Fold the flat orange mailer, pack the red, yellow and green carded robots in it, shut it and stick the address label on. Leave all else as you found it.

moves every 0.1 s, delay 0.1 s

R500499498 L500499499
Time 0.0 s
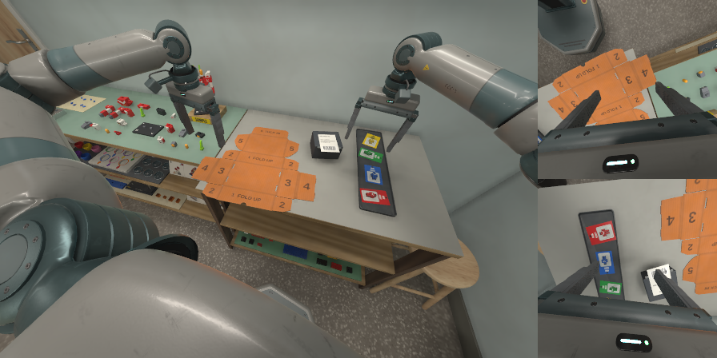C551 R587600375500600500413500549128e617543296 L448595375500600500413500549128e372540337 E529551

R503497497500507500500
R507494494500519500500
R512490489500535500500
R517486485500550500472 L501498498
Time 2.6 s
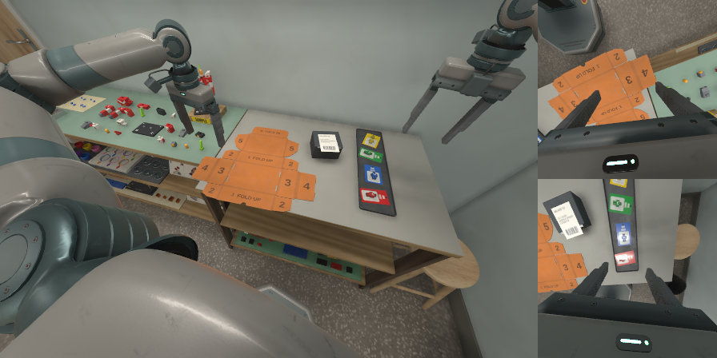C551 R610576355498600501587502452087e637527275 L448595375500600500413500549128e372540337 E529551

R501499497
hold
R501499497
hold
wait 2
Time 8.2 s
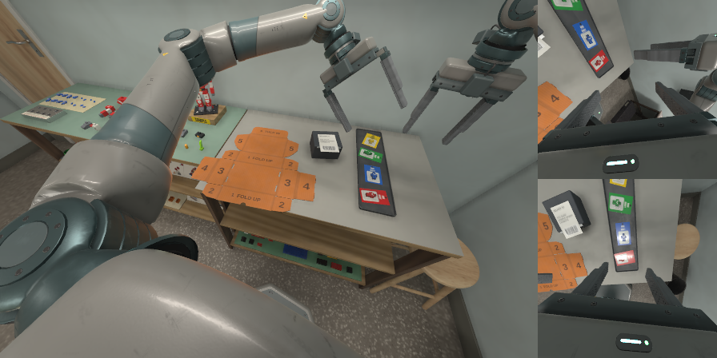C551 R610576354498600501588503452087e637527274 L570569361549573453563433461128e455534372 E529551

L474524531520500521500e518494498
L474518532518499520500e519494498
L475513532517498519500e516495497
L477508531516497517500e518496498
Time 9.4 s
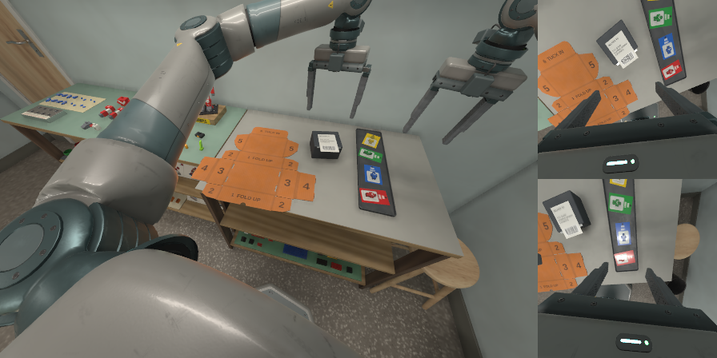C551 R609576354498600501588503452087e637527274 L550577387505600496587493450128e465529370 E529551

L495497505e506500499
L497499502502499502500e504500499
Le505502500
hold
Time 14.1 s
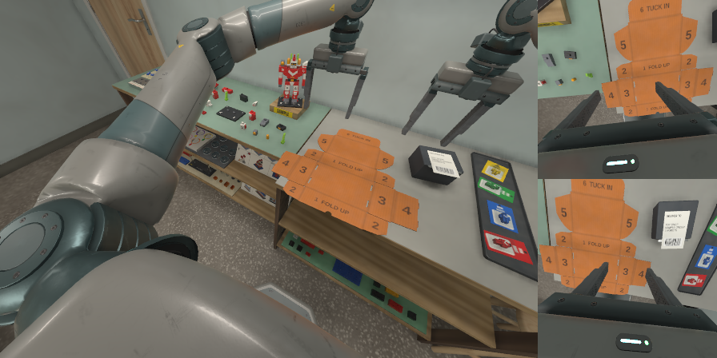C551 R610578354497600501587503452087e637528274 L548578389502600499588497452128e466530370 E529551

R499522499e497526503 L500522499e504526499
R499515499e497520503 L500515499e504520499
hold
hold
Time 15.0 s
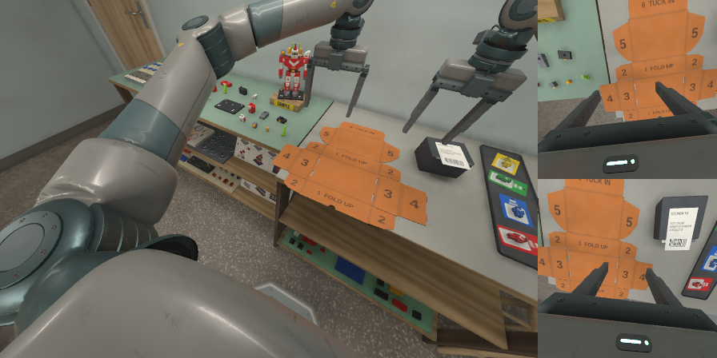C551 R609577355497600501588503452087e637527274 L548577389502600499588497452128e466529370 E529551

E449490
E418483
E401480
R500499499 E406481
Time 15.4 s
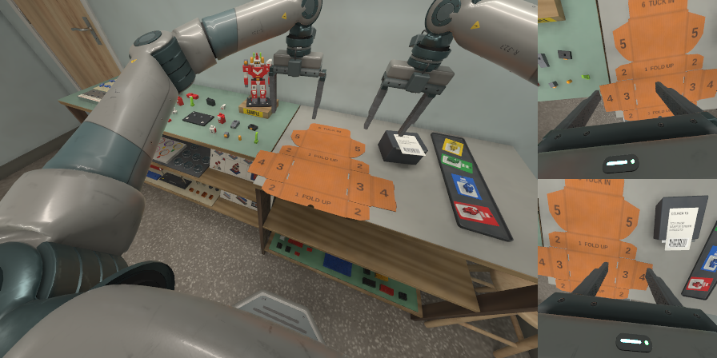C549 R580577374497600501596503472087e625528302 L513577395503600499596497472128e437530358 E517548

E433486
hold
hold
hold
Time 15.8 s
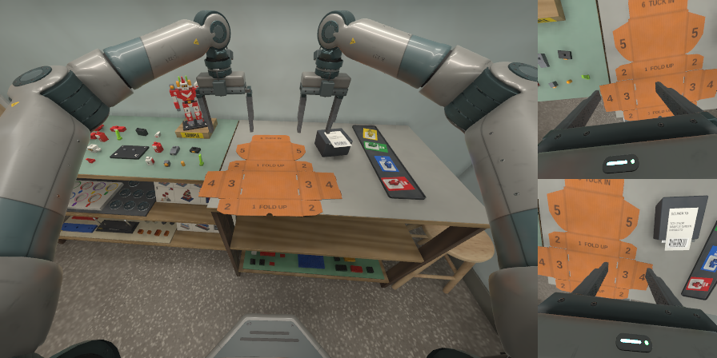C545 R537578390497600500600503500087e600529333 L467578390503600500600497500128e404531334 E500545

hold
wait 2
R500511500 L500511500
R499524501 L499524501
R498542502 L499542502
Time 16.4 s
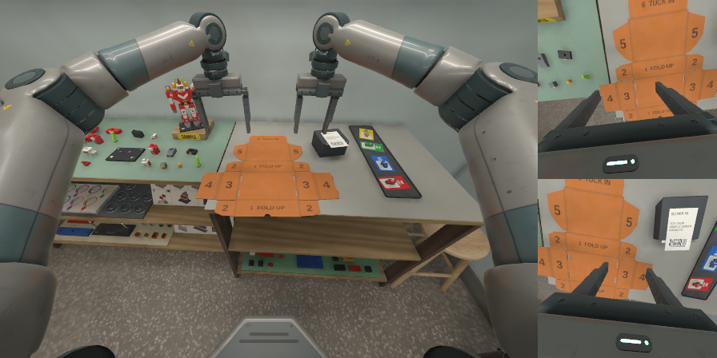C545 R536580390497600500600503501087e600530334 L466580390503600500600497501128e403533334 E500545

R497554504 L498554503500500500460
R497561504 L498561503500500500460
R497564504 L498564504500500500461
R498564504 L498563504
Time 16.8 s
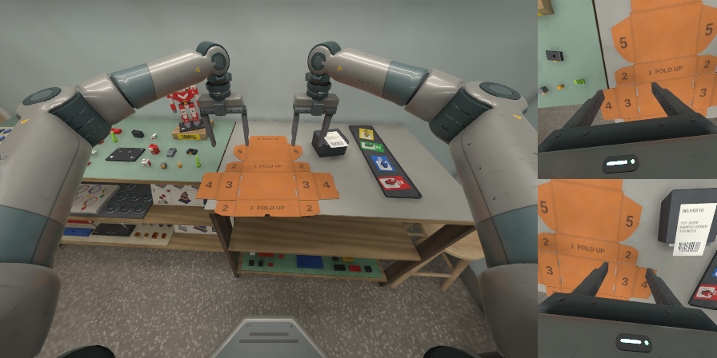C545 R535598392497600500600503501087e600541335 L466598392503600500600497501087e402543334 E500545

R498560504 L498560503
R498548503 L498548502
R499534501 L499534501
R499522500 L499522500
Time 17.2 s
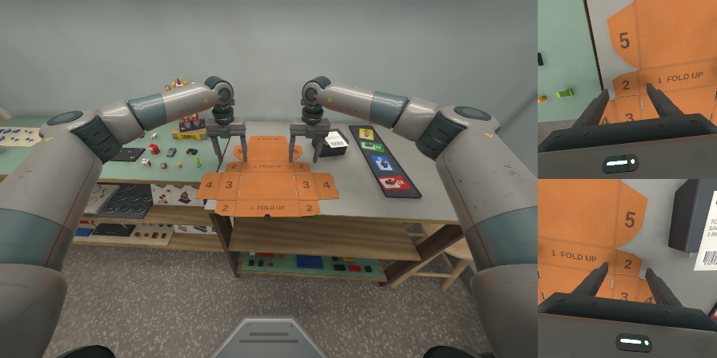C545 R535615393497600499600503501087e600549335 L465615393503600499600497501088e401551334 E500545

R500515499 L500516499
R500509499 L500509499
hold
R500504499
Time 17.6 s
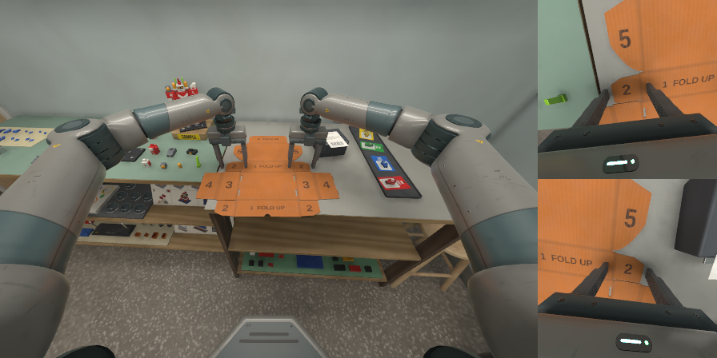C545 R535621394497600500600503501087e600552336 L465621393503600500600497501087e401555335 E500545

hold
hold
R496503499500501500486 L503503499500501500485
R493503499 L506503499
L507503499
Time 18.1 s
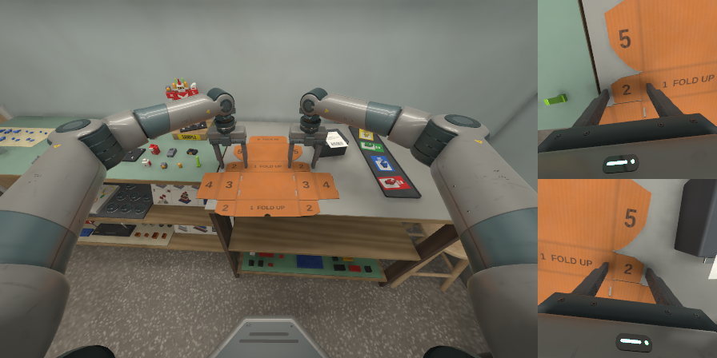C545 R534621394497600500600503500076e599552336 L466621394503600500600497500075e402555335 E500545

R495502499 L505502499
R495501499500500496500 L505501499500500504500
R495499499500500491496 L505499499500500509500
R495497499500500486500 L505497499500500514500
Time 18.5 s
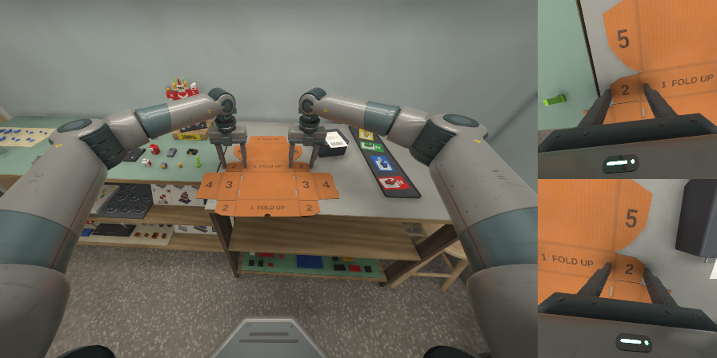C545 R534621394500600500600500500075e597551337 L466621394501600500600499500075e404554336 E500545

R494495499500500484500 L506494499500500516500
R493491499 L507491499500500512500
R491487499500500495507 L509487499
R488483499500500503500 L512482499500500498500
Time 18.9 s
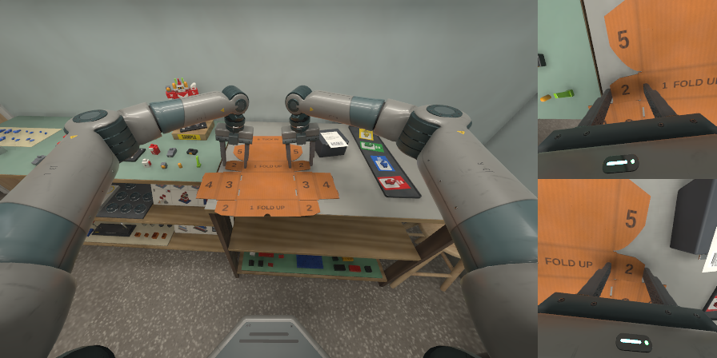C545 R534619394516599500599484500073e588547340 L466619394484599500599516501074e412550339 E500545

R485479498500500507500 L515478498500500493500
R485481498500499508500 L515481498500501492500
R488488498500499508500 L512488498500501492500
R496498498500500513500 L504498498500501487500
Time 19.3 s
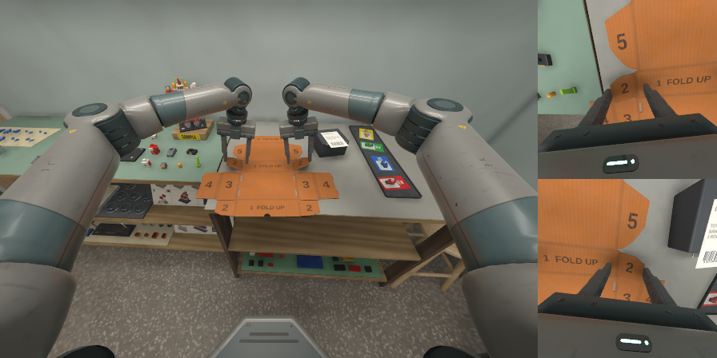C545 R531613394513599500599487500073e588545339 L468613394487599500599513501074e412547338 E500545

R504507498500500520500 L496506499500500480500
R515515499499500528500 L485515499499500472500
R522519500499500532500 L478518500499500468500
R518515500500500527500 L482515500500500473500
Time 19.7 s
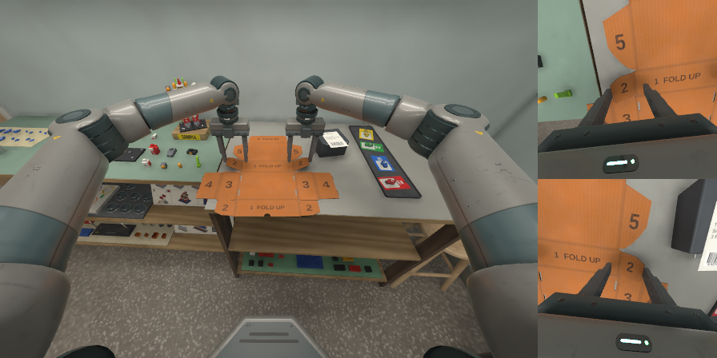C545 R533615394491600500600509500072e604552334 L466615394509600500600491500073e397555333 E500545

R510508500501500518500 L490507501501499482500
R495500499501500513500 L505500499501500487500
R487496499499500512500 L513495499500500488500
R486489500497499515500 L514489499497501485500
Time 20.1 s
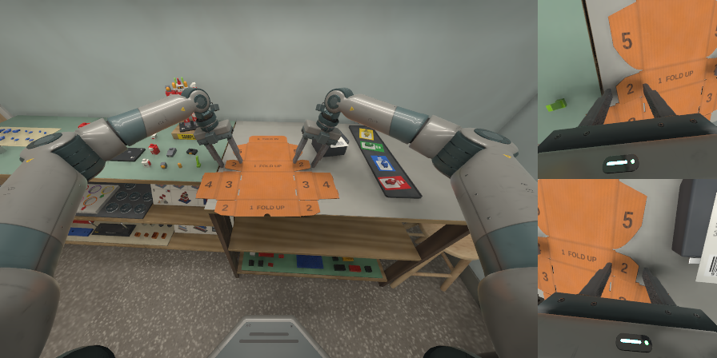C545 R536618394469595500595531500072e613559329 L464617394531595500595469500072e389561328 E500545

R488481499494497519500 L512481500493503481500
R488475499492496521500 L513475499491504479500
R486476499491495519488 L515476499491505480488
R493493502492495512500 L508493501493505487500
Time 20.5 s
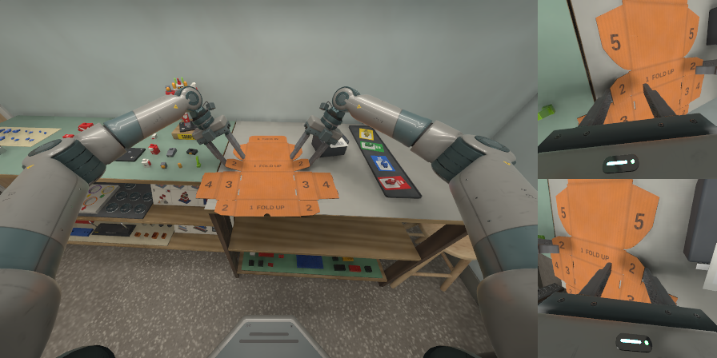C545 R532612394450586493587550500071e613562329 L468612394550586492587450500072e389564328 E500545

R501510503494496505470 L499510504494504495470
R505516503 L495516503
hold
L498503499
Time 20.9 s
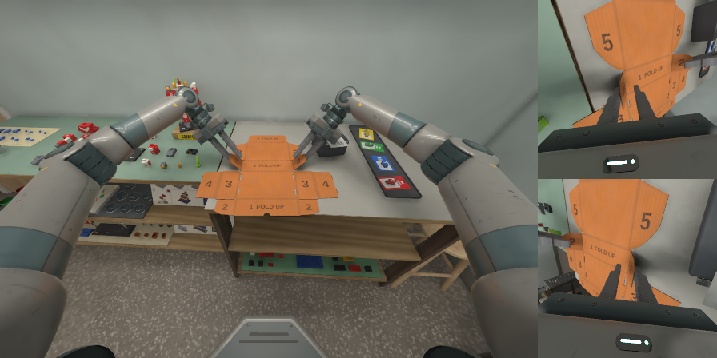C545 R531614395445582485583556500030e609565330 L469614395555582484583444500031e393566329 E500545

R500500498500500500470 L499500498500500500470
hold
hold
hold
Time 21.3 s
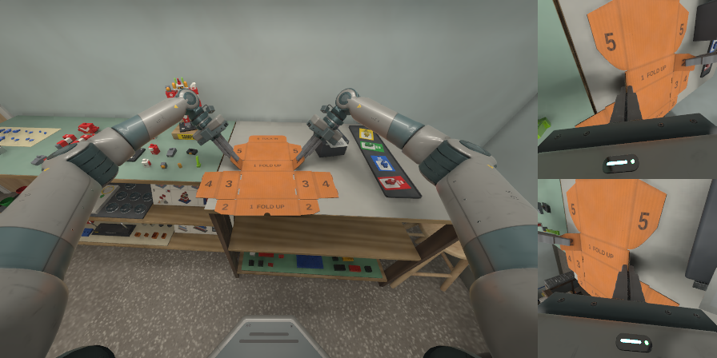C545 R531614395444582485583556500002e609565330 L468614395555582484583444500002e393566329 E500545

hold
hold
R501498496511499500500 L500496496511500500500
R501494493522498501500 L500493493522501498500
R502492488533496505500 L499490489533503494500
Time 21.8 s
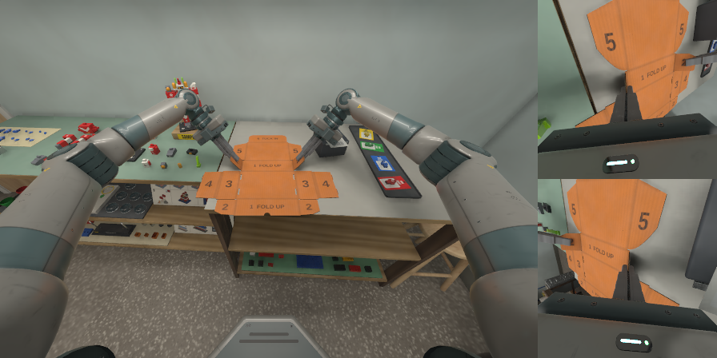C545 R531614395444582489582557503002e614565327 L468614394555582489583444497002e388567326 E500545

R503492485537493509500 L497490485537507490500
R504492483538488511500e552520456 L497491484538512489500
R504494482536483509500 L496492482536517490500
R505496481534477505500 L496495482533523494500
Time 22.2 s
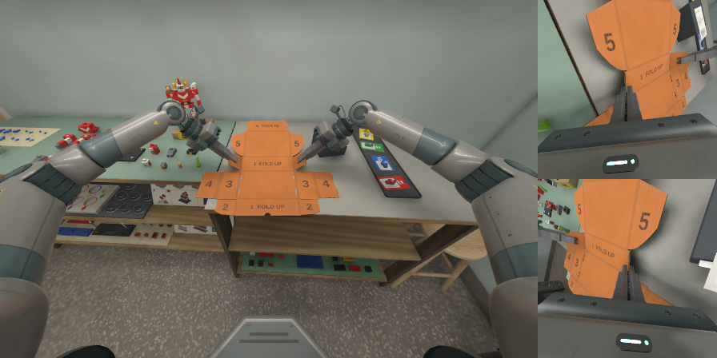C545 R532611391435574517575558531002e633571313 L467611391565574518575442469002e370574311 E500545

R505500482531472501500 L495499483530528499500
R506503484529466496500 L494502486528533504500
R507505487528462491500 L493505488528538509500
R508507490530457487500 L491506491530543513500e510501510
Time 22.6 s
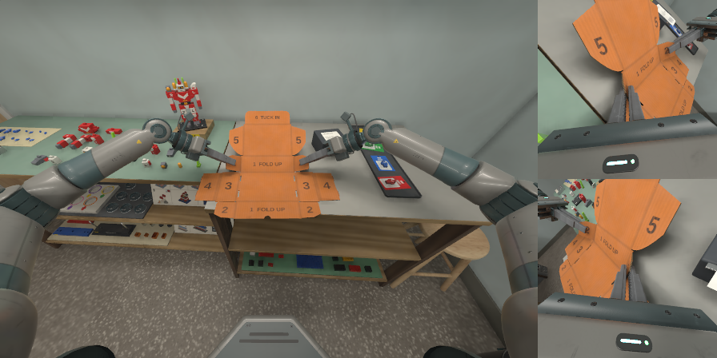C545 R533610387426564522558544569009e637577307 L467610386574564522559456432009e365579305 E500545

R509507493533454484500 L491506493533547516500e513496515
R508506495537454482500 L493505495537546518500
R505505496541459481500 L497505496541541518500
R503505494545472481500 L498505494545528518500
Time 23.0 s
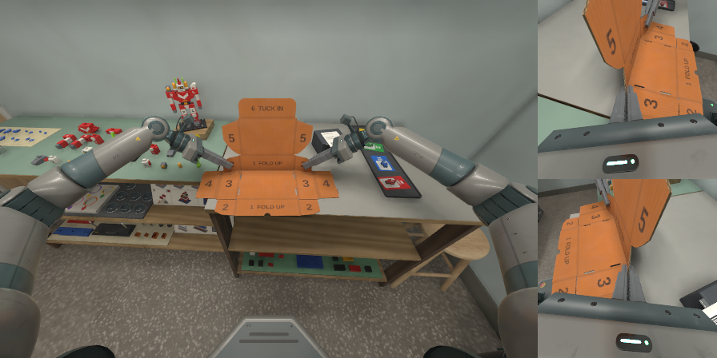C545 R536612385427568512521506598003e635578308 L464612384572568513522495403003e367579306 E500545

R502505491548485483500 L499505491548515517500
R502505489548496486500 L500505489547505514500
R502505488545501490500 L501505489544499510500
R501504490540502493500 L501505491539498507500
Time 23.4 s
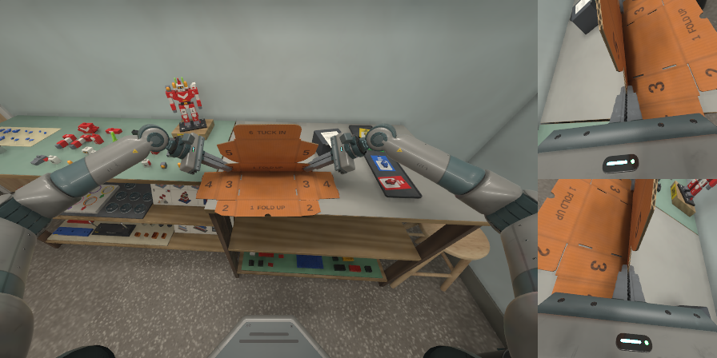C545 R537615383435567536501453588002e643580298 L464614382565566537501547412002e359582296 E500545

R501504492534502496500 L502505493534498504500
R500501497518502497500 L502501497517498503500
R501498502495503497500 L501498502494497503500
R501495509473504495500 L501495509472496505500
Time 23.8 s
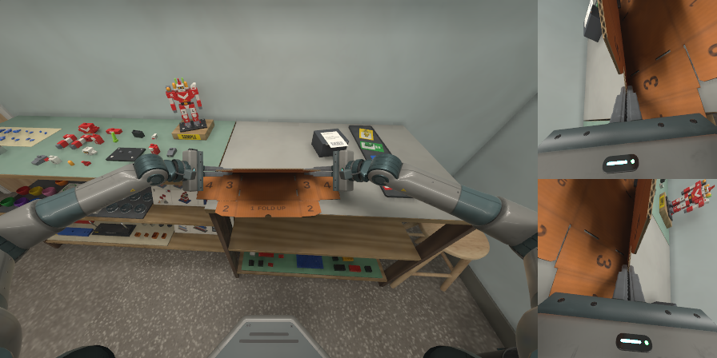C545 R537616380437553557500427568002e647584291 L464616380563553557500573432002e356586289 E500545

R501495513457506492500 L500495513456494509500
R501495514450506487500 L500495513449494513500
R501494512448505484500e440458576 L499494512448494517500
R501493507451508482500 L500493507451492518500
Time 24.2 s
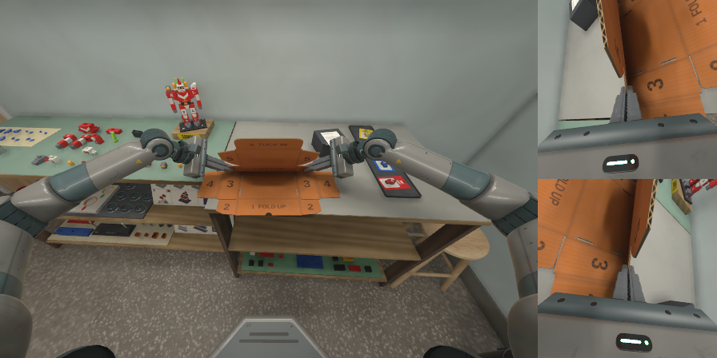C545 R538615384442574535501458591002e639577304 L464615384558574535500543410002e364579303 E500545

R500494502456515482500 L500494503456485518500
R498493496464527483500 L502493496463474517500
R496493490472539484500 L504492489471461516500
R492493485481548485500 L508492485480452515500e516479514
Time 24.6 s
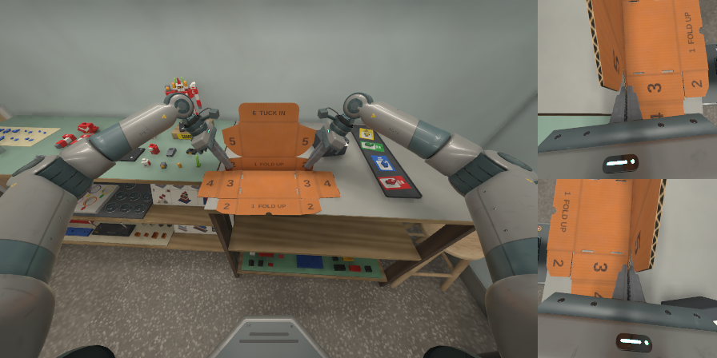C545 R538614386458591498512508599003e621565323 L463614386542591499512493401003e382568322 E500545

R489493483488552486500 L511493483488447514500e509481509
R486494484493553486500 L514494483493447514500
R484495486496553485500 L516495485496447514500
R482496488498554485500 L518495487497447514500
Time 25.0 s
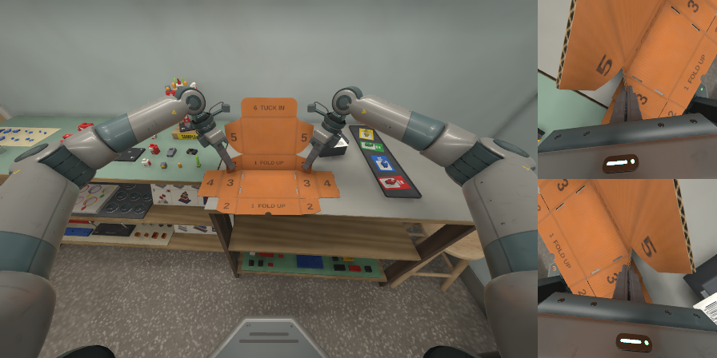C545 R535612381473596503571518568002e618559326 L466612381526596504571483432002e385562325 E500545

R480496490499555485500 L520496490498445515500
R479496492500556485500 L521496492499444515500
R479497495500555485500 L521497496499445514500
R480498499500552486500 L519497499500448513500e552485523
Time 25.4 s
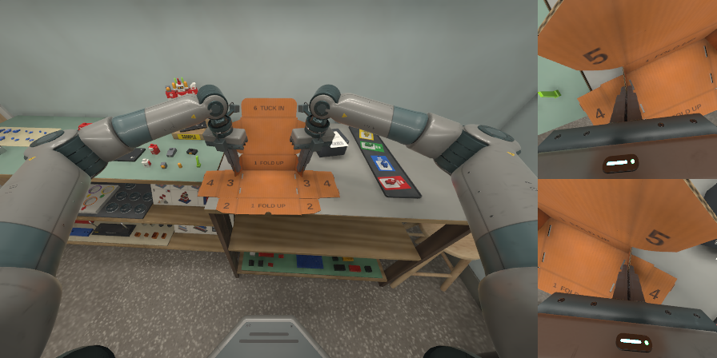C545 R530612379492599511598505520002e610555331 L472612378507599512598495480002e393558330 E500545

R485498500500541490500 L514498500500459510500e544482518
R490498501501527493500 L509498500500473506500e529483511
L504498499500486503500e514488505
R499498499501504499500 L501498499500495500500
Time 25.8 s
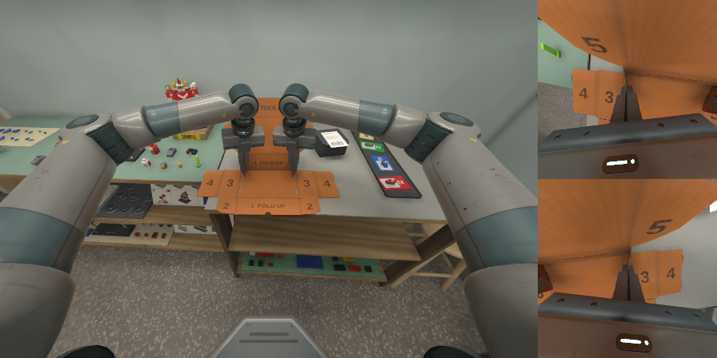C545 R524612378512599510595492469002e593551338 L478612378488599510595509531002e409551337 E500545

R505499498498489504500 L495498499498511496500
R512497499495472509500 L489497499494528491500
R517496501491458514500 L483496501490541486500
R519495504487452517500 L481495504487547483500
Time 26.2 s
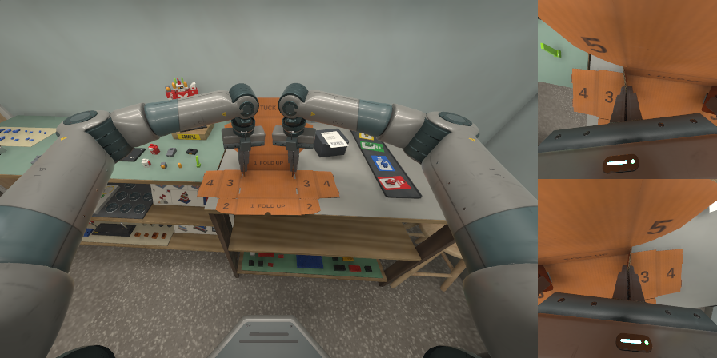C545 R526611379506599508599495484002e600553335 L476611378494599509599505515002e402552335 E500545

R519496507486451519500 L481496507485549481500
R518497509486453520500 L482497509486548480500
R515499508489460518500 L485498508488540481500
R509499505494474512500 L491498505493526487500
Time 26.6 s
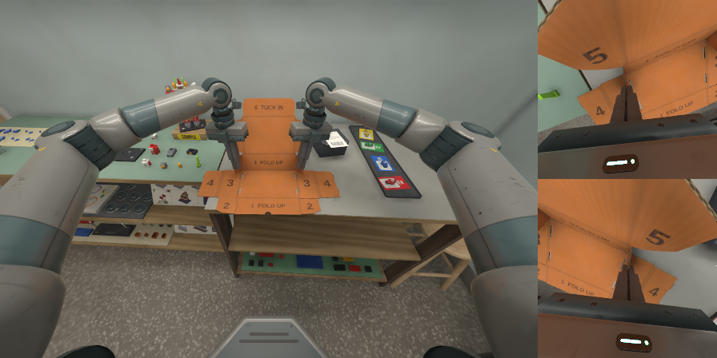C545 R532611381485598489591519537002e606557333 L470611381515598489591482463002e396557332 E500545

R503499501498487506500
hold
hold
hold
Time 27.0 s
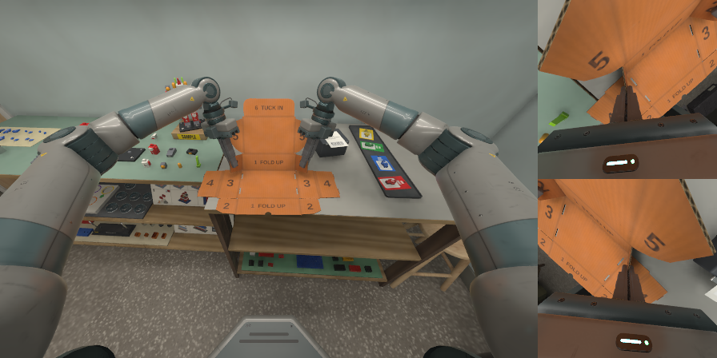C545 R534611382478596482582528549002e606558332 L468611382521596482582473450002e396558332 E500545

R499499499501499499540 L501499499500501501540
R499499499501499499540 L501499499500501501540
R499499499501499499540 L501499499500501501540
R500499499500499499513
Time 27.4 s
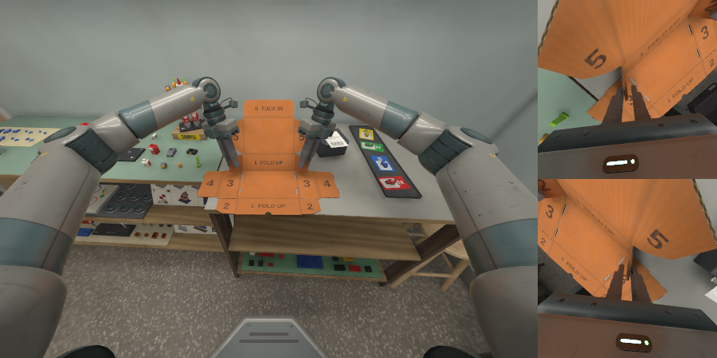C545 R534611382479596482582527550042e606558333 L468611382521596482582473449042e397557332 E500545

R501498499 L500498499
R503488501 L498488501
R506474503501499500500 L494474503
R510462499503490500500 L489462499503510500500
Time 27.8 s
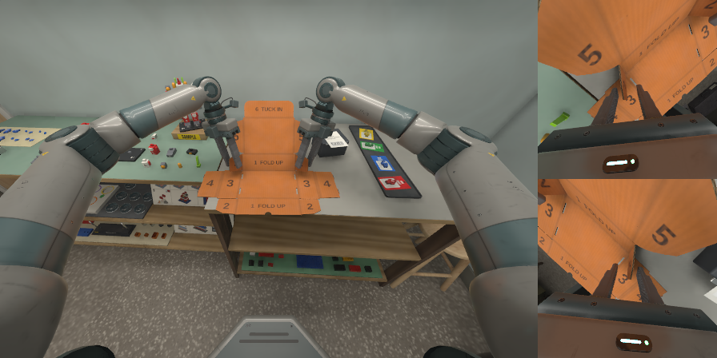C545 R534609382480596482582527551044e605556333 L468609382520596482582473449044e397556332 E500545

R515458492506478499500 L485458492506523501500
R517465482509462498500 L483465481509538502500e490470495
R518478473511451497500e515473492 L482478473511549503500e484475492
R518488467512443497500e521477489 L481488467512556503500e480483489
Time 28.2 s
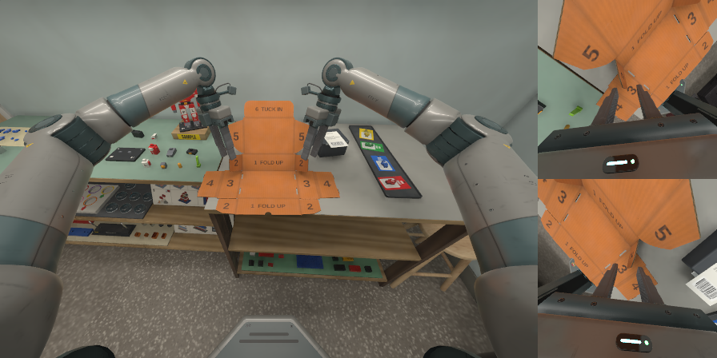C545 R539596380485598484565522573044e609549332 L463596380514598484565478427044e393546331 E500545

R518493464513441496500e526472485 L482493464513560503500e476483486
R517496463513440497500e526482484 L483496463513561503500e474484484
R514498463512439497500e526489484 L486498463512561503500e474488483
R506503463509439499500 L494503463509561501500e478499486
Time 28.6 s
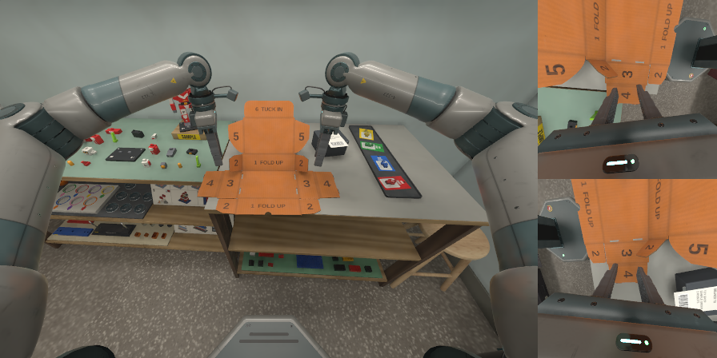C545 R545595369497600494505506600044e618541326 L457595368503600494504494400044e384541325 E500545

R497510464506439500540 L503510464506561500540e487507492
R488517464503438501540 L511517464503561499540
R484521465501438501525 L516521465501562499536
R482523464500438501500 L518522464500562499500
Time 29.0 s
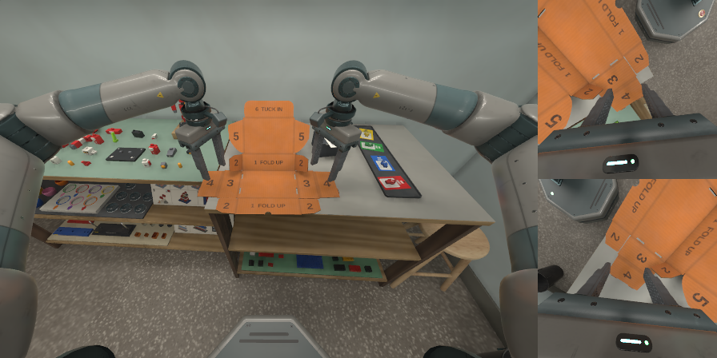C545 R544598357499600501439499579085e622545324 L458598357501600501439501421088e380545323 E500545

R481522464500439501500 L519522464500562499500
R482520467501444501500 L517520467500556499500
R485517472501451501500e495512503 L515517472500549499500e505511504
R490511480500466501500 L510512480500533499500e503507502
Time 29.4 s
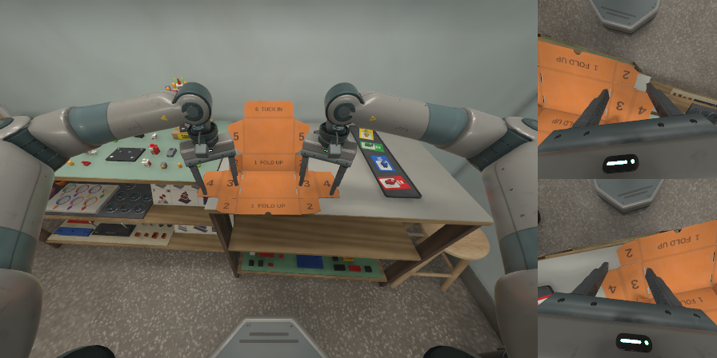C545 R538605347498600501405498530087e621550325 L463605347502600501404502471088e381549324 E500545

L506506489500518499500e502503501
R498502495 Le501502501
hold
L500499499500500500500
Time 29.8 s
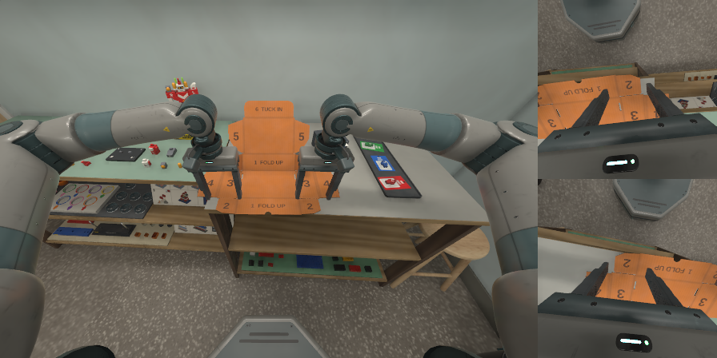C545 R536608342497600500400497500087e620551325 L466608342503600500400503500088e382550324 E500545

hold
hold
hold
R499499499
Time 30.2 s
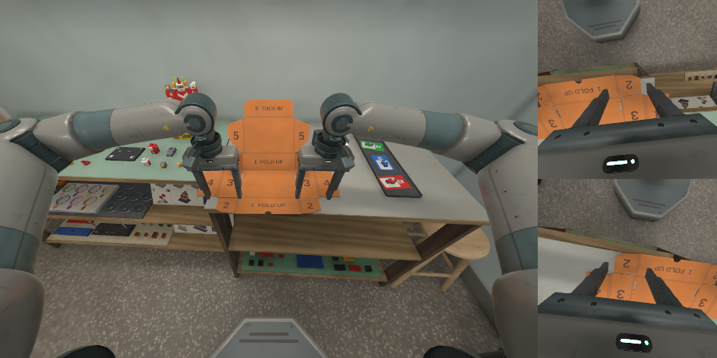C545 R536607342497600500400497500087e620551325 L466607342503600500400503500088e382550324 E500545

R498499500
hold
hold
R500499499
hold
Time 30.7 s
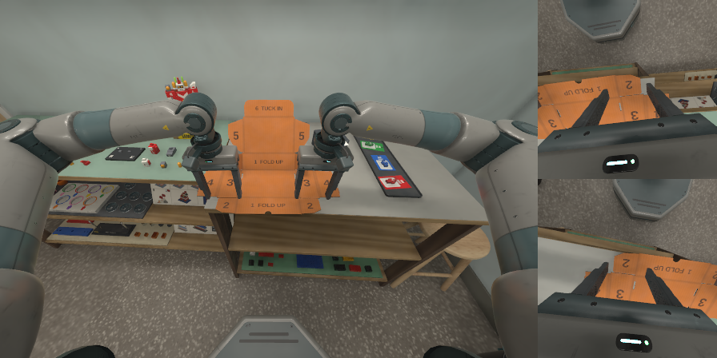C545 R535607342497600500400497500087e620551326 L466607342503600500400503500088e382550324 E500545

hold
R499516499 L499516500
R499531500 L499532501500501500500
R498536499 L498536502
R499528500 L499529502
R499519499501501500500 L499519500
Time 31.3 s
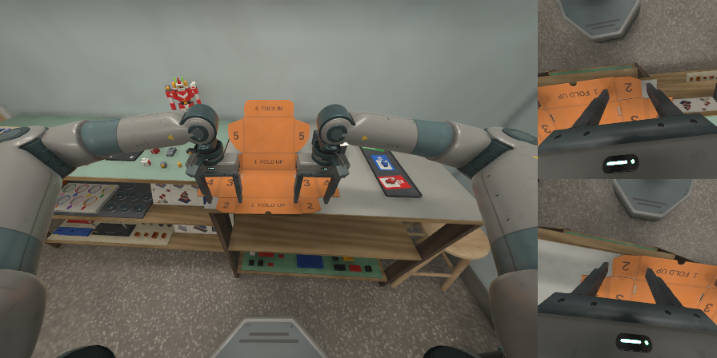C545 R535616343497600499400497500087e620557325 L466616343503600499400503501088e381556324 E500545

R500514499 L499514499
R500509499
R500504500500500500500 L500504499
hold
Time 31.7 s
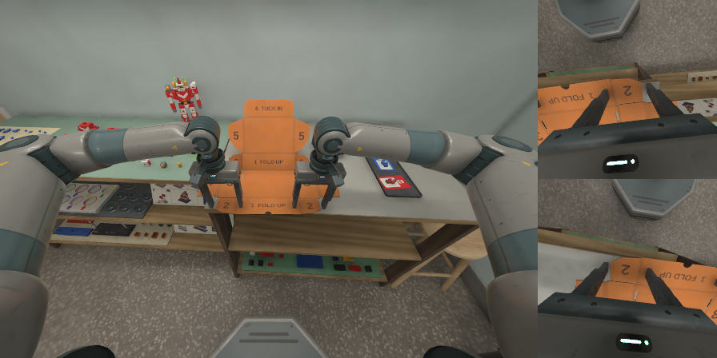C545 R535620343497600500400497501087e619559326 L466620343503600500400503501088e381558324 E500545

hold
hold
R496503500500500500486 L504502500500500500485
R493503500 L507502500
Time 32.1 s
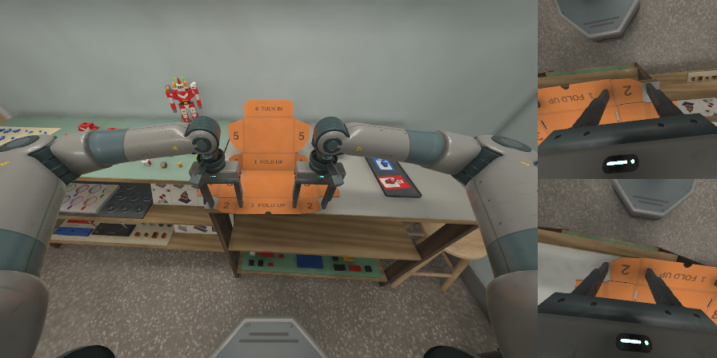C545 R535620343497600500400497501087e619559326 L466620343503600500400503501083e382558324 E500545

R494503500500500500500 L505503500500500500500
L505502500500500500500
R494501500500500496500 L505501500500500504500
R493499500500500491495 L505499500500500509500
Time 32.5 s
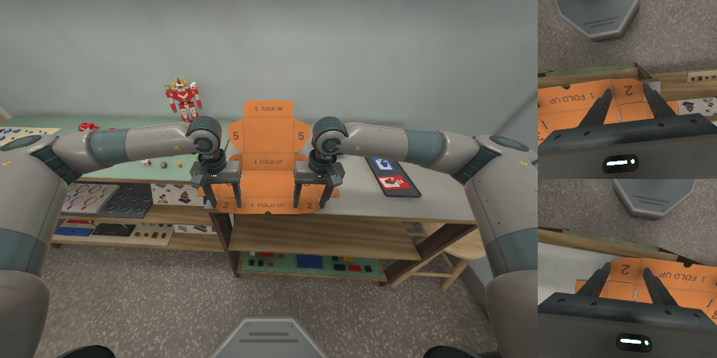C545 R534620343498600500400498501077e618559327 L466620344502600500400502501073e383558325 E500545

R493497499500500486500e464486521 L506497500500500513500
R493495499500500485500e462476522 L506495500500500515500e537479521
R491492499500500490500e470471516 L508491499500500511500e530473518
R489488500500500496506e483480510 L509487499500500505500e519475510
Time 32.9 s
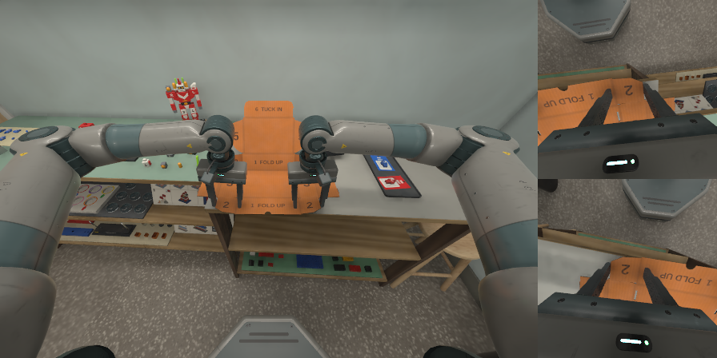C545 R534619343515599500401515501076e607552333 L466619344487599500401487501073e393552331 E500545

R486483500500500504500e495483502 L512483499500500498500e508485504
R484480499500499508500 L514479499501500493500e499488499
R484481499501499509500 L515481499501501491500
R487488499501499510500 L512488499500501491500
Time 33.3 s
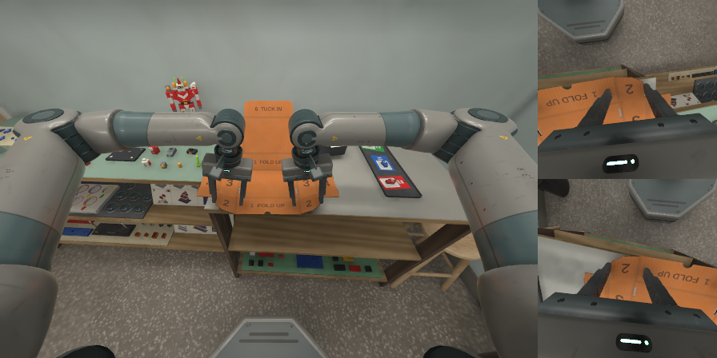C545 R533614343516599499401516501075e606547333 L468614343484599500401484500075e395547332 E500545

R495499499500500514500 L504498499500501486500
R504508499500500521500 L495507499499500480500
R515516498500500529500e572542455 L484516498500500472500e431541454
R522519497500500533500 L477519498499500468500
